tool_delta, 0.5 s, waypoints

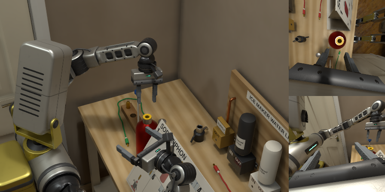R -37 1068 1073, -67 7 74, 74 0 68, 110. L 1 1179 1402, -2 97 -26, -97 -8 -24, 48. Base. Camera 1450, 0 64 77, 100 1 0

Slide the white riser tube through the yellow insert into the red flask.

R500500500 L388500484508444459500
